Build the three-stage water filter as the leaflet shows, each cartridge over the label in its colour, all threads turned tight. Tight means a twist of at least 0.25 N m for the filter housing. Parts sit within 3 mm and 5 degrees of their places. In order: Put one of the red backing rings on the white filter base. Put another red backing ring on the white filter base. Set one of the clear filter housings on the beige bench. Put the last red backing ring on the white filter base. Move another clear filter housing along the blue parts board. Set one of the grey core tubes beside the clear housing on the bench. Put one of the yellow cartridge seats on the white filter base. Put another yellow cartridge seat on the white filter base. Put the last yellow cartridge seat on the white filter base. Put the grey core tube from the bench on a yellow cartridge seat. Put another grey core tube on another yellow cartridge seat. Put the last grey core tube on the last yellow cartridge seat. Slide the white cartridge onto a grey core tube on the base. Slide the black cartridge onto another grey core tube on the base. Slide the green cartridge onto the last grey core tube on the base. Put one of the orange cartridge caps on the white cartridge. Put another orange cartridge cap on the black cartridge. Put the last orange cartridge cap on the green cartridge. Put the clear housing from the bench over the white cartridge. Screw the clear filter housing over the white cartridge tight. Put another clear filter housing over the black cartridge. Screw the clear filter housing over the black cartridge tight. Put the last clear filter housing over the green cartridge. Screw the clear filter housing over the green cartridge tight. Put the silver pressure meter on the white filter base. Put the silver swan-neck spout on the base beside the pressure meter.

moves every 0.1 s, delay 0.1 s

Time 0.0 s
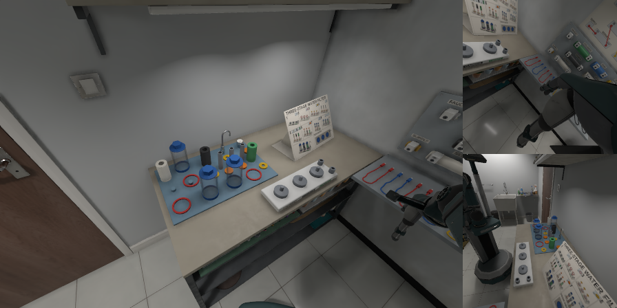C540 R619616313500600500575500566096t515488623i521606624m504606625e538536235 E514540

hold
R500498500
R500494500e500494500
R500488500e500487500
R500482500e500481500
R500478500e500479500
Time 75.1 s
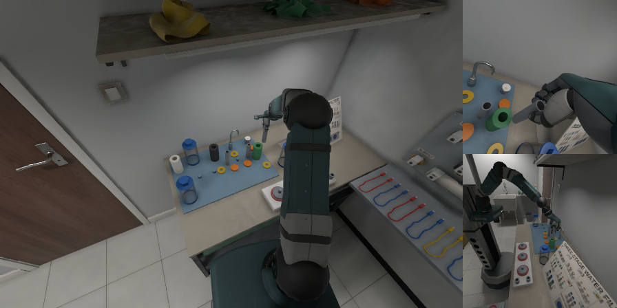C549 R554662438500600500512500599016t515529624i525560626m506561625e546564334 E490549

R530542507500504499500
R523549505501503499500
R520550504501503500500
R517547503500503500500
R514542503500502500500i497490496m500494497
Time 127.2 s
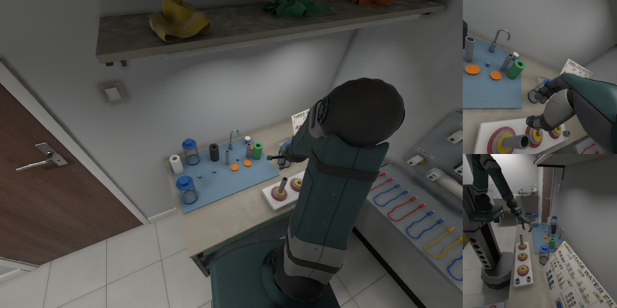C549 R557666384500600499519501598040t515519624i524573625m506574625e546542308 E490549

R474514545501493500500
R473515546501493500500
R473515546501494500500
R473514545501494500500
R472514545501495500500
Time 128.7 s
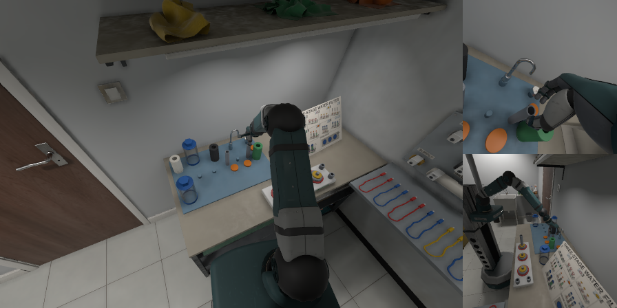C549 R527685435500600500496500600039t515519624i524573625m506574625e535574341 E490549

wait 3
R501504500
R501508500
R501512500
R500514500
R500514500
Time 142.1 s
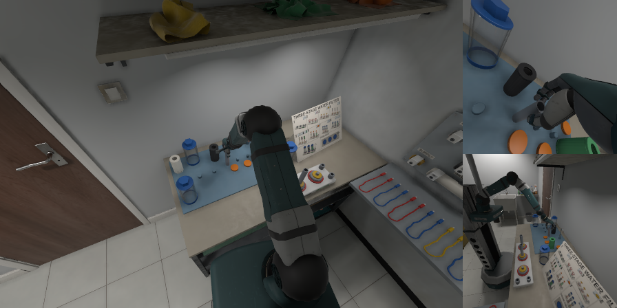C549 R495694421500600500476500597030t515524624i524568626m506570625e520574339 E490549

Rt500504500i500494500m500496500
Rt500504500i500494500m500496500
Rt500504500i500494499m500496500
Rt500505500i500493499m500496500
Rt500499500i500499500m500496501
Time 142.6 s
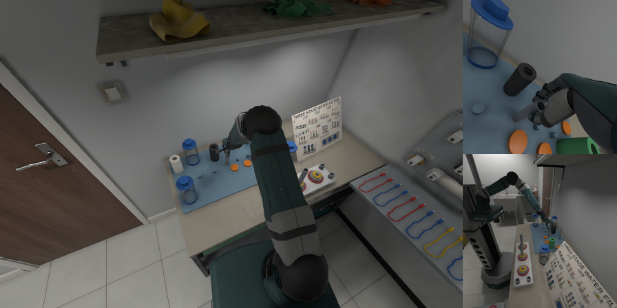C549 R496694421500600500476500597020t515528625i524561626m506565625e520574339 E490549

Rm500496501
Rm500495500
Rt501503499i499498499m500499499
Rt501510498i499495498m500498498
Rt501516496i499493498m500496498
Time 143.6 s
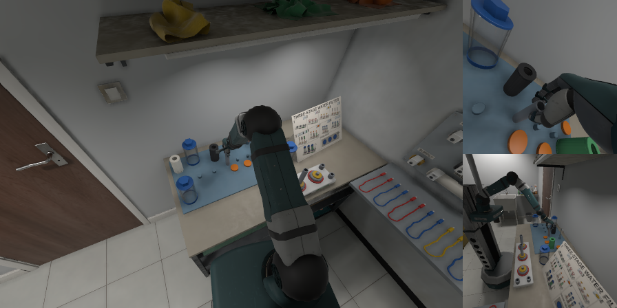C549 R496694421500600500476500597017t514529624i524560626m506562625e520574339 E490549

R501464500
R503450500t502513497m500494498
R508450499499501500500t502512497m500495498
R524463497499504500500
R541479495500507500500
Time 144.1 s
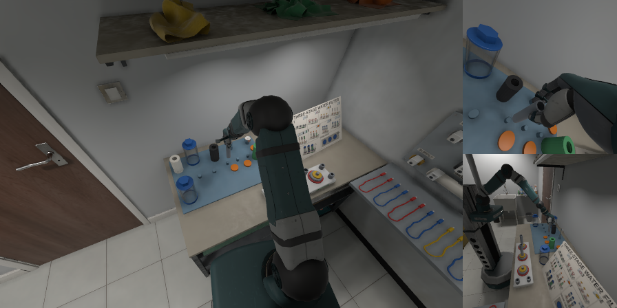C549 R500673421500600500478500598017t515529624i524560626m507562625e524561330 E490549

R552492494500509500500
R555498493499510500500
R556501492499510500500
R557500492500510500500t502513497i498493498m499494498
R557500491500510500500
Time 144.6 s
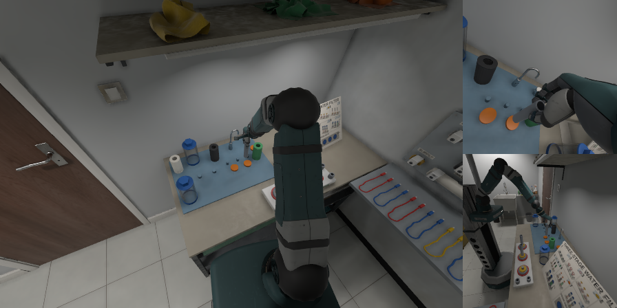C549 R528671416500600500496500600017t515529624i524560626m507562625e536555326 E490549

R557500491500510500500
R557500490500510500500t501512497i499493498m500495498
R557500489500511500500
R557500488500511500500t501513496i499492497
R557499488500511499500
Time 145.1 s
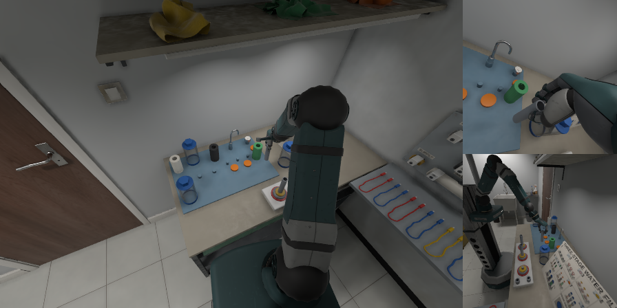C549 R556671411499600500516500599017t515529624i524560626m506561625e547553323 E490549

R556499487500510499500t501514496m500494497
R556500487499511500500t502516495i498492497m500493497
R556500486499511500500
R556500486500511500500
R556500485500511499500i498491497
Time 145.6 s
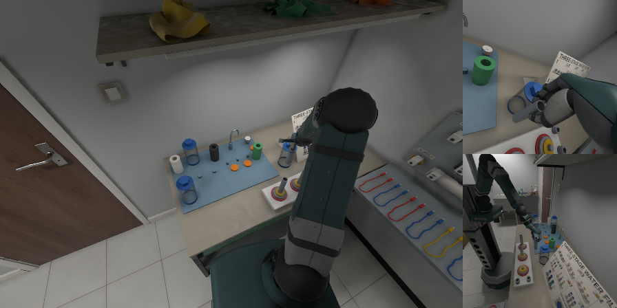C549 R585671404499600500535500594017t514529624i524560625m507561625e558553320 E490549

R556500484500511499500
R556499483500511499500
R555500483500510500500
R550502484500509500500
R544505486500508500500
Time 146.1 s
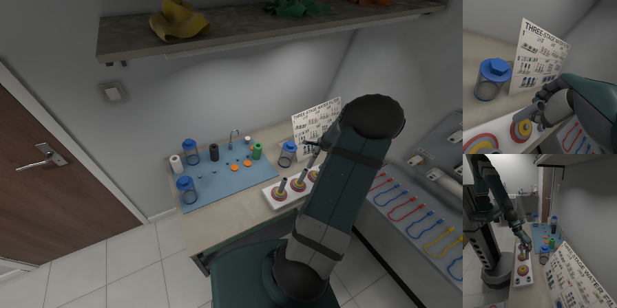C549 R612671396499600500552501585017t514529624i524560625m507561625e569555318 E490549

R531508490500506500500
R517510493t502515496i499492498m499494498
R507507497500501499500t502511497i499494498m499495498
hold
R501500499m500495498
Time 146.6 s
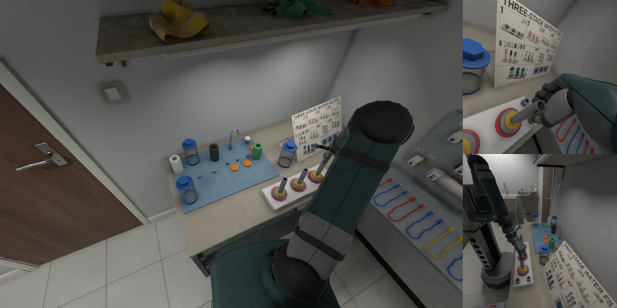C549 R621675393500600500557500582017t515529624i524560625m506561625e573558318 E490549

hold
hold
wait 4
R500504500
R500508501
R501509501
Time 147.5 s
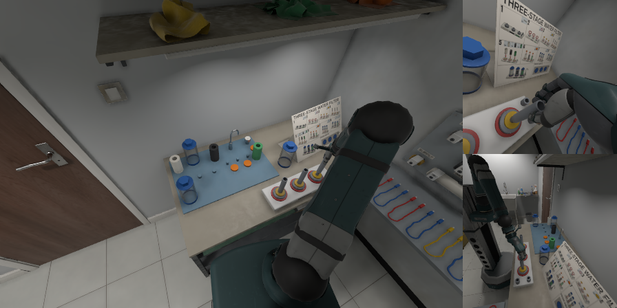C549 R621676393500600500557500582017t515529624i524560625m506561625e574559319 E490549

R500509501
R500509500
R500510500
R500509500
R500507500
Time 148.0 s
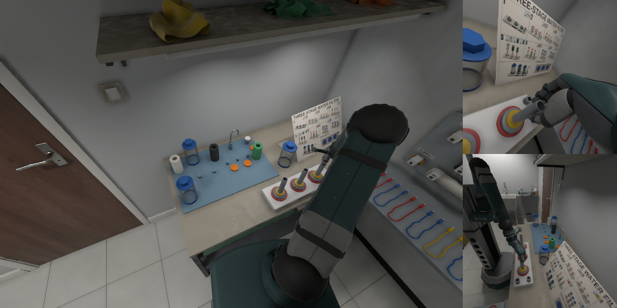C549 R621681393500600500557500582017t515529624i524560625m506561625e575561320 E490549

hold
hold
hold
Rt500506499i499497499m500498499
R500500500t501500500i500499500m500499500
Rt500498500i500502500m500502500
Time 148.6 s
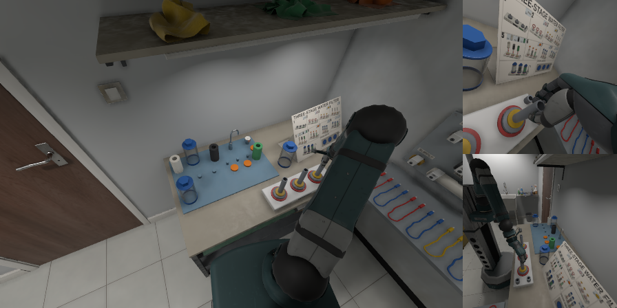C549 R621682393500600500557500582018t515528624i524561625m506562625e576562321 E490549

Rt500496500i500504500m500504500
Rt500490500i501513500m500512500
Rt500490500i500513500m500512500
Rt500495500i500509500m500508500
Ri499503500
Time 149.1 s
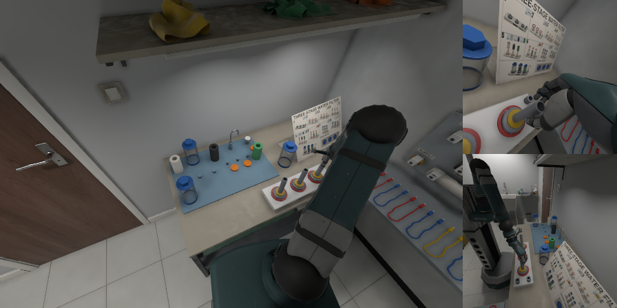C549 R621682393500600500557500582041t515518624i524574626m506574625e576562321 E490549

hold
Rt500501500
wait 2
R500482500t500489500i500511500m500511500
R497465501500499500500t500485500i500515500m500515500
R483461503500497500500
R467471507500494500500
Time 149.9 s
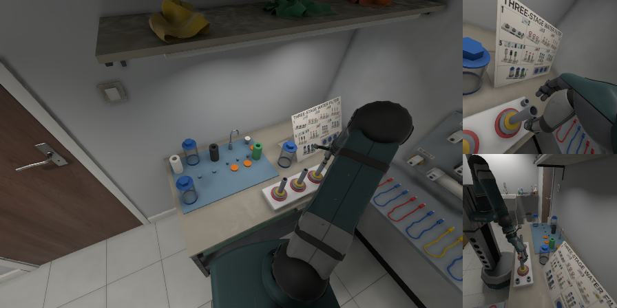C549 R619671394500600500556500583065t515507625i524587626m506587626e571555317 E490549

R455484511500492500500
R448495512500490500500m500501500
R444499513500489500500
R443500513500489501500
R443500512499489501500
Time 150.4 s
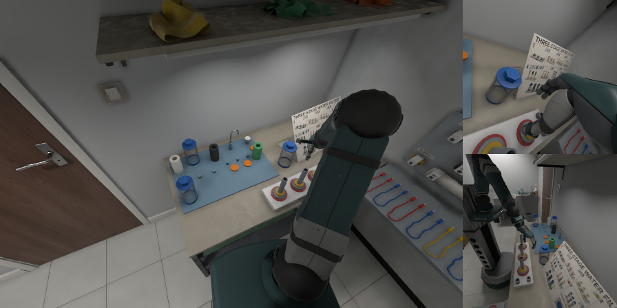C549 R593667400500600500540500592070t515504624i524589626m506589625e560550316 E490549

R443501511500489501500
R443500511500489500500
R442500510500489500500
R442500509500489500500
R442500509500489501500
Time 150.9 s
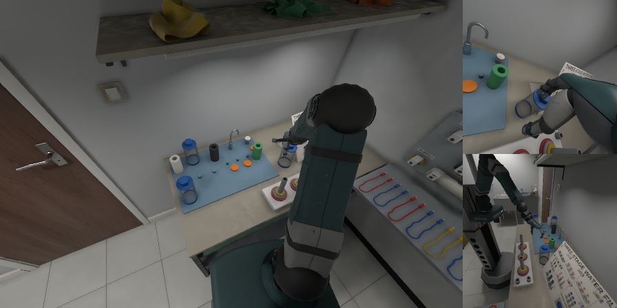C549 R564667405500600500520500598070t515504624i524589626m506589625e549549318 E490549

R442500509500489501500
R442500508500488500500
R442500507500488500500
R441500506500489501500
R441500506500489501500
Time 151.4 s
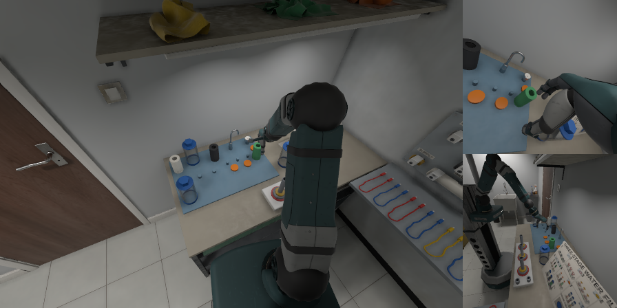C549 R534667409500600500500500600070t515504624i524589626m506589625e538550321 E490549

R441500505500489500500
R442501504500489500500
R442500504500489501500
R442500503500490501500
R442500502500490501500
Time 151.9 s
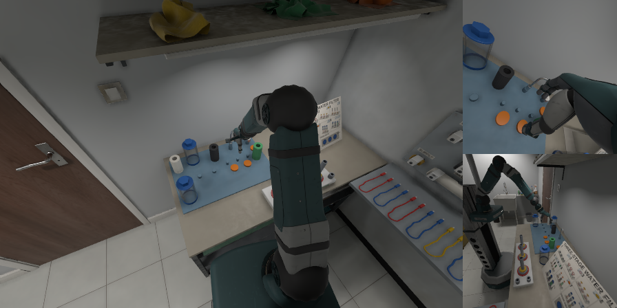C549 R505668412500600499480501598070t515504624i524589626m506589625e527553323 E490549

R441500502501490500500
R442500502501490500500
R442500501500490500500
R442500500500491500500
R442500499500491501500
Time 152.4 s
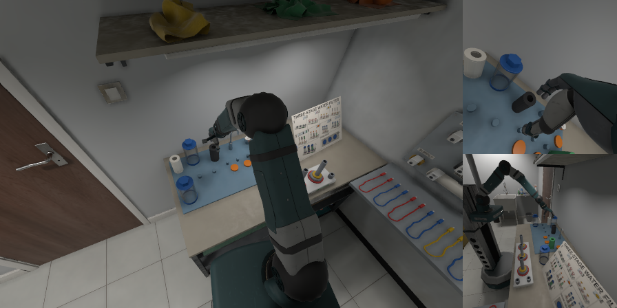C549 R475668413501600499462501593070t515504624i524589626m506589625e515558325 E490549

R442500498500491501500
R443500498501491501500
R443500497501491501500
R443501496500492500500
R444505496500492500500
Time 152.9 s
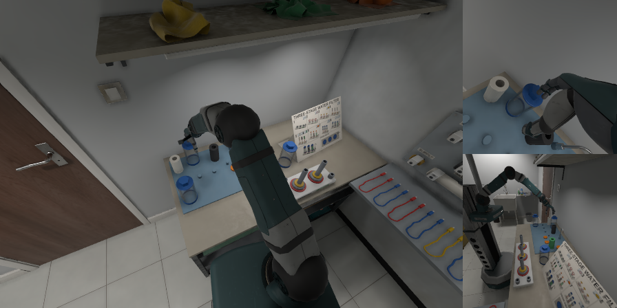C549 R445668412500600500448501585070t515504624i524589626m506589625e502567326 E490549

R448517496500493500500
R455529496500494501500
R464536497501496501500
R474537498501497501500
R484529498
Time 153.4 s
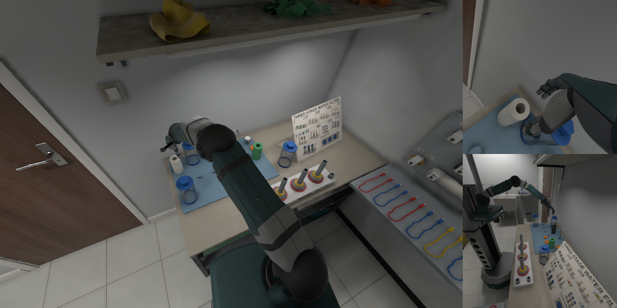C549 R424682411500600500439501580070t515504624i524589626m506589625e490584330 E490549

R492519499500499500500
R497508499
R499503499
hold
hold
hold
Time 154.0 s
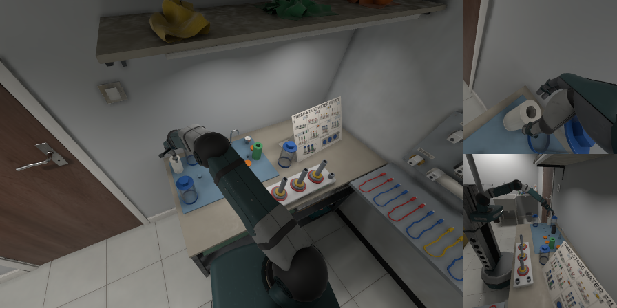C549 R421687410500600499439501579070t515504624i524589626m506589625e488589331 E490549

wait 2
R502504500
R503508500
R502512500
R501513500
R500514500
R500512500
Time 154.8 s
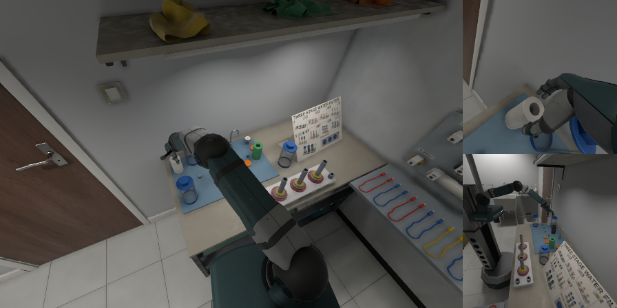C549 R422692410500600499439501579070t515504624i524589626m506589625e488592332 E490549

R501510500
R501506500
hold
R500501500
hold
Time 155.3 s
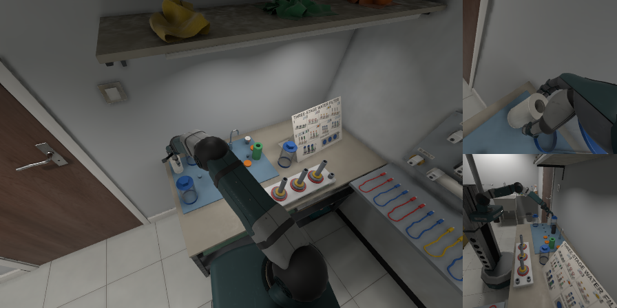C549 R422696410500600500439501579070t515504624i524589626m506589625e488594332 E490549

hold
hold
Rt500512500i500489500m500488500
hold
Rt500511500i500489500m500488500
Rt500510500i500488500m500488500
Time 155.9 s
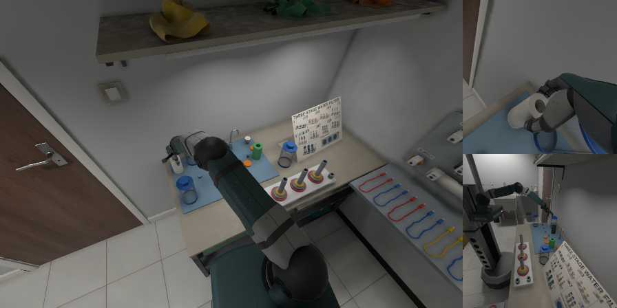C549 R422696410500600500439501579050t515514625i524579626m506578626e488594332 E490549

Rt500501500i500498500m500499500
Rt501509499i499496499m500497499
Rt502518497i499494498m500495497
Rt502520496i499492498m500493497
Rt502521496i499488498m500489497
R500499500t501520496
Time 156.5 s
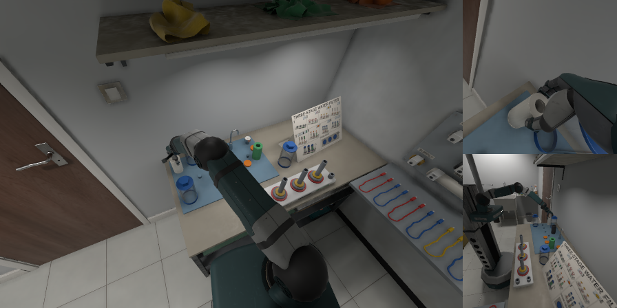C549 R422696410500600500439501579047t515516624i524578625m506577625e488594332 E490549

hold
hold
hold
R504482499
R509463498500501500500
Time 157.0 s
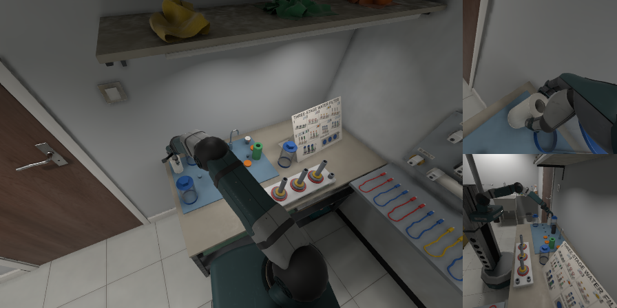C549 R422696410500600499439501579047t515515624i524577625m507576625e488592332 E490549

R517452497501502501500
R526453496500503500500
R537461495500504500500
R546472493499505500500
R553482491499506500500
